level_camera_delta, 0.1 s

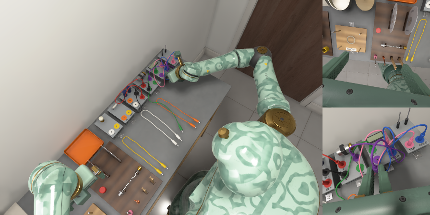R 43 859 636, -43 74 52, 77 -1 64, 11. L -223 660 54, 0 100 0, 67 0 74, 110. Base. Camera 974, 0 89 45, 100 0 0

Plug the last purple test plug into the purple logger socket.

R498506501504502503489 L500500500 B500500500
